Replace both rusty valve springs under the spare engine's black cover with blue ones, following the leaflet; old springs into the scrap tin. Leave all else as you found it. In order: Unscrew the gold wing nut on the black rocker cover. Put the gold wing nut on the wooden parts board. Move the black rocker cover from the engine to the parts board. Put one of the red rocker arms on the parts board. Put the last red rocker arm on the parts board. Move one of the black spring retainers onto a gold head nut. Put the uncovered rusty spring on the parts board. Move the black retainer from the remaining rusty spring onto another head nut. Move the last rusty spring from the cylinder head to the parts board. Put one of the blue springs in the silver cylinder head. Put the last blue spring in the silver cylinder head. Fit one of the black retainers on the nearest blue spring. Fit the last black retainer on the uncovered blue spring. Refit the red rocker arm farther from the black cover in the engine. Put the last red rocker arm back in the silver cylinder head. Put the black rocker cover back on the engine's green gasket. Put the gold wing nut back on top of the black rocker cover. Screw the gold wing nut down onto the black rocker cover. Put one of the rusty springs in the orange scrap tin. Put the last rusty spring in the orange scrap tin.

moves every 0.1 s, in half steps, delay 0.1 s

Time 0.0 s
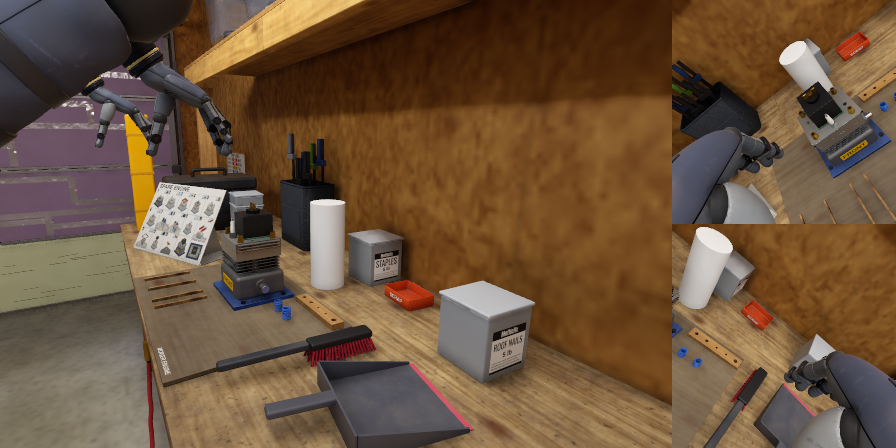C513 R433507421500600500585500553096t515488623i521606624m504606625r487607622l472604602e455469339 L364507500500600500415500447096t515512623i521394624m504394625r487393622l472396602e283507468

hold
R500496500 L500496500
R500484500e500484500 L500484500e500484500
R501470498e500468500 L500470500e499466498
R501458498e500458500 L501456498e502458501
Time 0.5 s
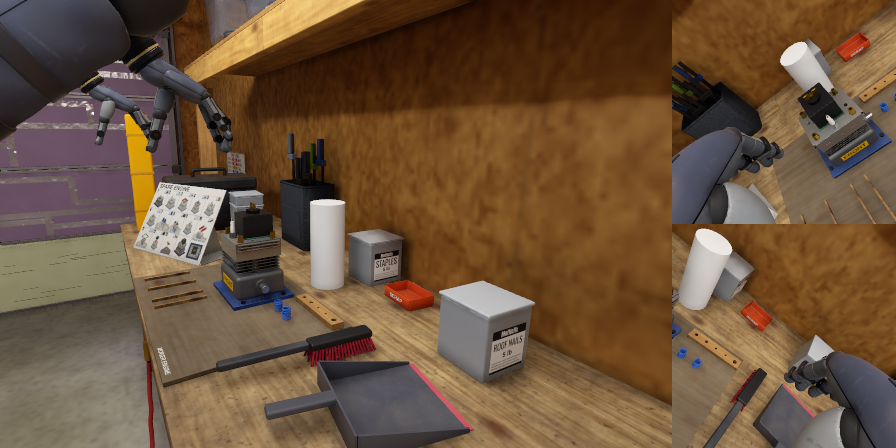C513 R433503421500600500585500553096t515488623i521606624m504606625r487607622l472604602e455466339 L364503500500600500415500447096t515512623i521394624m504394625r487393622l472396602e284503468

R499448498e498456499 L501446496e510464509
R501448498e498456499 L501448498e510464509
R500456500e500458500 L500458500e503462503
R499460502e500458500 L499460502e498458499
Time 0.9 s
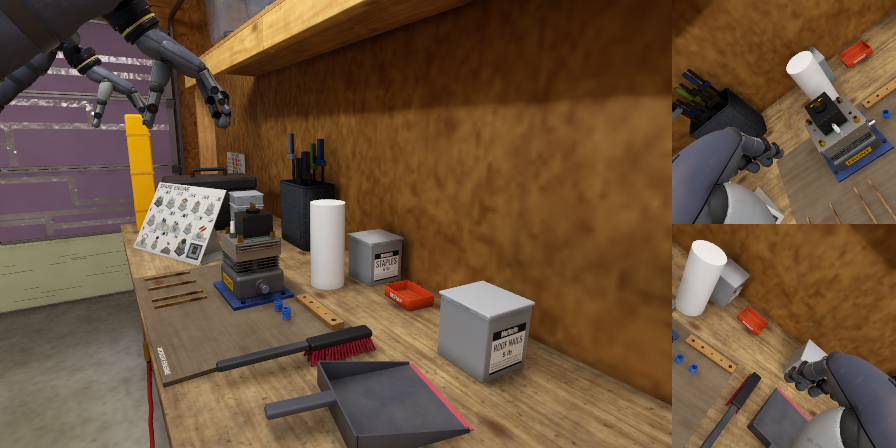C513 R433493421500600500585500553096t515488623i521606624m504606625r487607622l472604602e454456339 L364492500500600500415500447096t515512623i521394624m504394625r487393622l472396602e285495469

R500458500e500458500 L500458500e500458500
R501460498e500458500 L500458500e498458499
R501458498e500458500 L501458498e500458500
R500458500e500458500 L501458498e498458499
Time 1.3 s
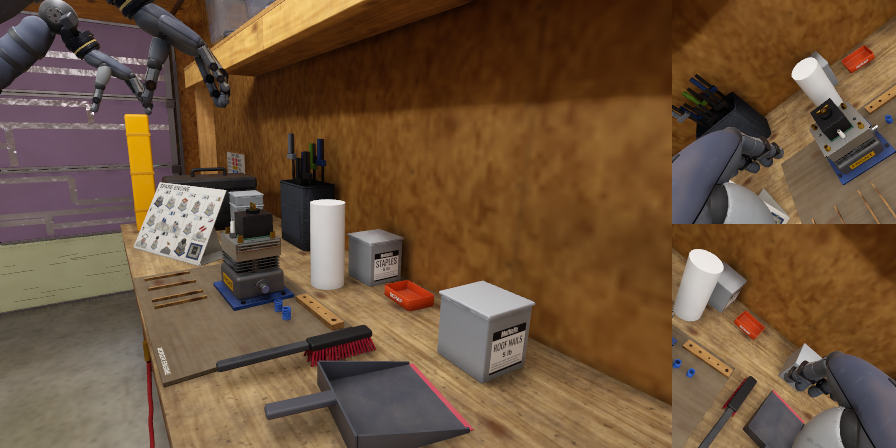C513 R433485421500600500585500553096t515488623i521606624m504606625r487607622l472604602e454449339 L364485500500600500415500447096t515512623i521394624m504394625r487393622l472396602e285488469

R500460500e500458500 L500460500e497456497
R500468500e502462501 L500468500e490452491
R500480500e504472501 L500480500e489462489
hold
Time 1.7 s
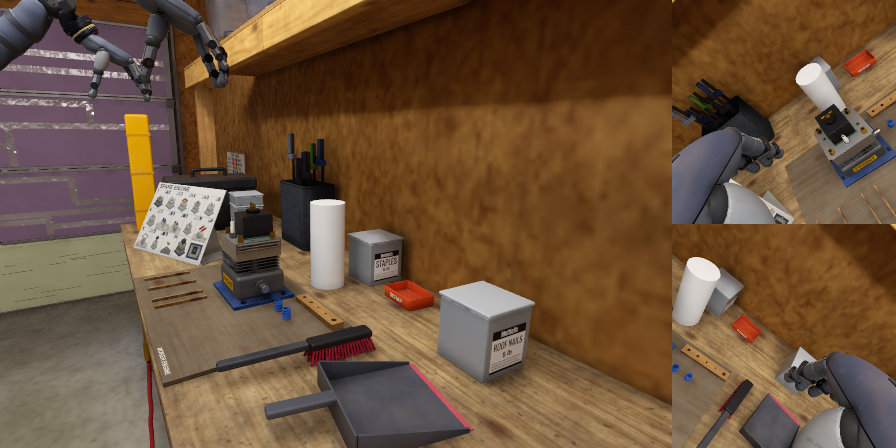C513 R433477421500600500585500553096t515488623i521606624m504606625r487607622l472604602e455440339 L364477500500600500415500447096t515512623i521394624m504394625r487393622l472396602e284479468

hold
hold
hold
hold
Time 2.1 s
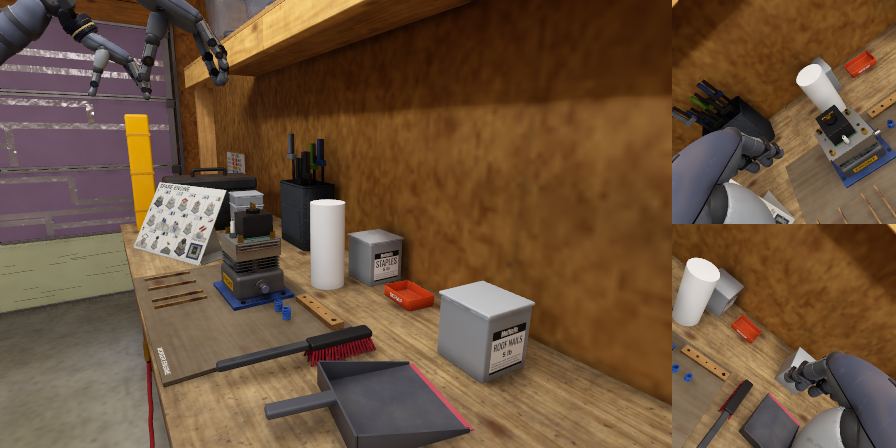C513 R433477421500600500585500553096t515488623i521606624m504606625r487607622l472604602e455439339 L364477500500600500415500447096t515512623i521394624m504394625r487393622l472396602e283477468

hold
Li501500500r500507501l500501500
Li502500500m501500500r500533498l502518507
Lm502500500r502561474l505549500
Li502500500r502553453l507562474
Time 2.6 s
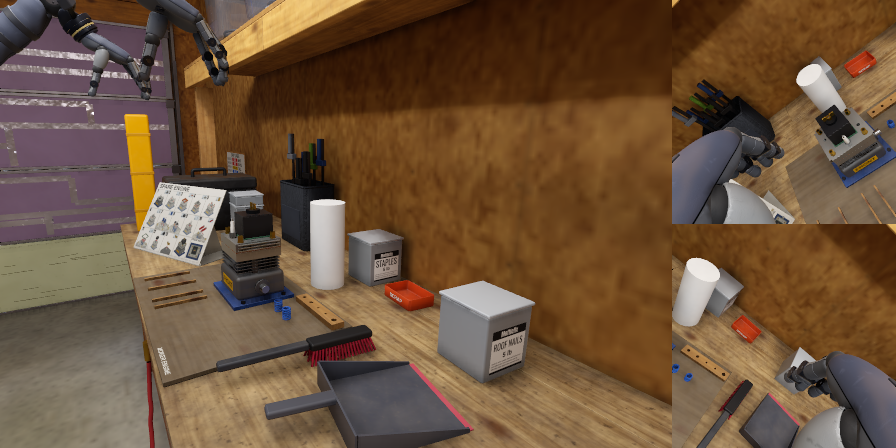C513 R433477421500600500585500553096t515488623i521606624m504606625r487607622l472604602e455439339 L364477500500600500415500447096t515512623i522395624m504394625r487406623l472401605e283477468

Lr504528453l505542454
Lr502506474l503515462
Lr500501492l500499483
Lr500500495l501499494
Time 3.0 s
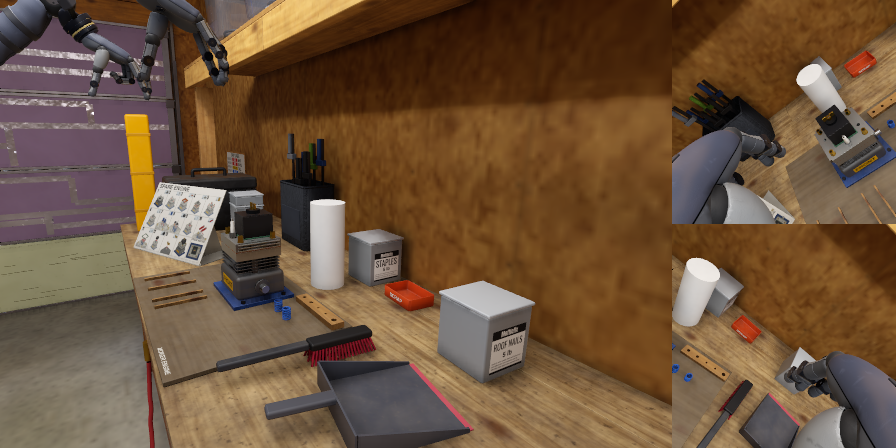C513 R433477421500600500585500553096t515488623i521606624m504606625r487607622l472604602e455439339 L364477500500600500415500447096t515512623i524395624m506394625r490460571l478462566e283477468

Ll500499496
L505504504498498499500r500500498l500500498
L511512511495498496500r500500499l500500499
L521522520491496493500e515516514
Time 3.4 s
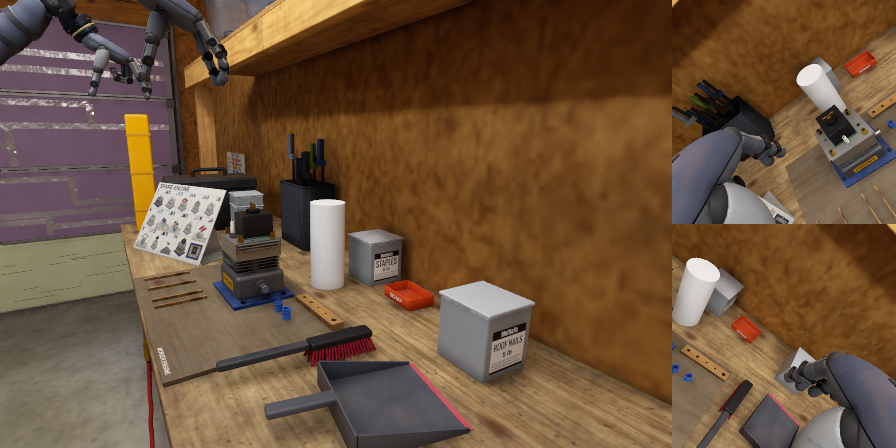C513 R433477421500600500585500553096t515488623i521606624m504606625r487607622l472604602e455439339 L364477500500600499416500446096t515512623i524395624m506394625r490460567l478461560e284477468

L531530529489492493500e521522520
L544540537488490492500e532524527
L555552542484490491500e535528530
L567560543484490491500
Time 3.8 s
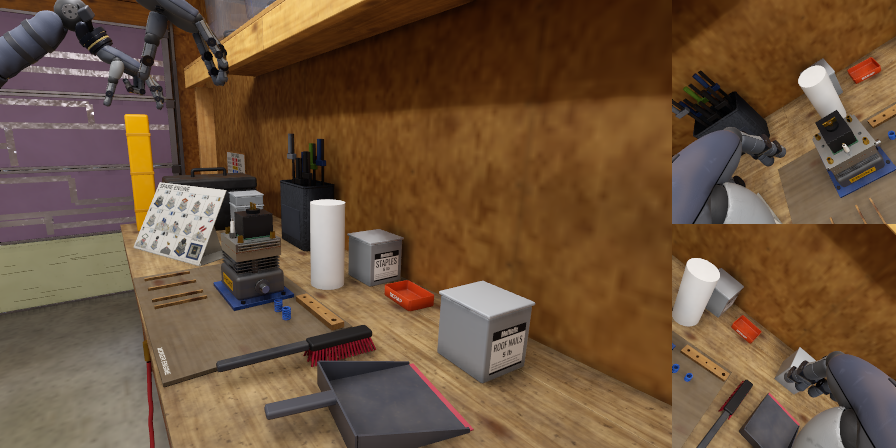C513 R433477421500600500585500553096t515488623i521606624m504606625r487607622l472604602e455439339 L371483506505600492418499442096t515512623i524395624m506394625r490460566l479461560e288481472

L576568542483488493500
L584576540485486496500e559528533
R501500498e500498500 L594580536486486498500e566522533
Re500502500 L599582532489486501500e573516530
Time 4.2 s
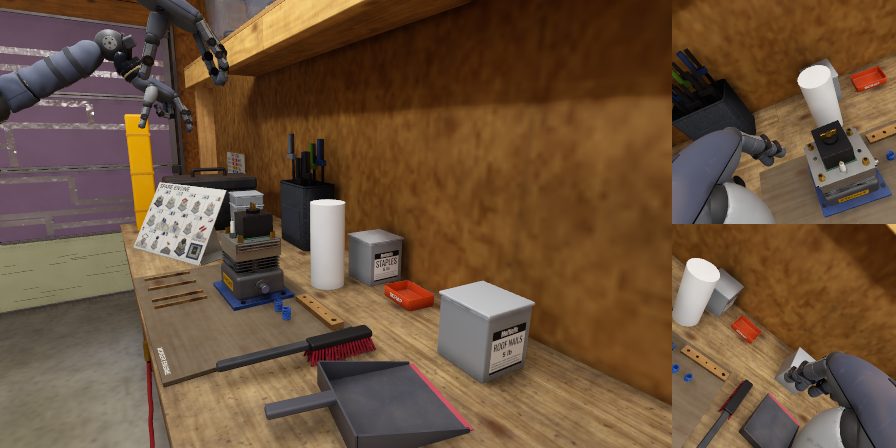C513 R433477421500600500585500553096t515488623i521606624m504606625r487607622l472604602e455439339 L387498514511597479423495436096t515512623i524395624m506394625r490460566l479461560e299487479

L603580526495486505500e575512529
L602580520498488506500e580506526
L599574517502490507500e578498519
Re500496500 L591568515508490508500e579492515
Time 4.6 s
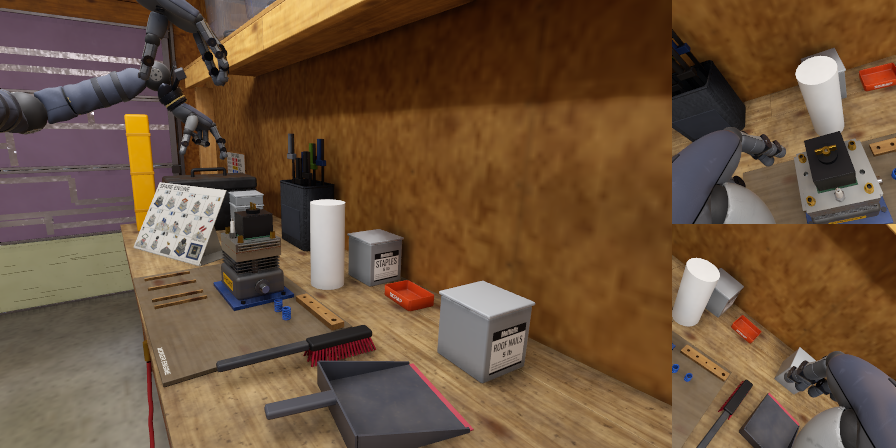C513 R433477421500600500585500553096t515488623i521606624m504606625r487607622l472604602e455439339 L412517520510596474431488429096t515512623i524395624m506394625r490460566l479461560e320490486

L584558513512492508500e573488512
Re498502499 L573548514516492509500e571484507
L564536516519494507500e564478501
L555526517519496507500e558480499
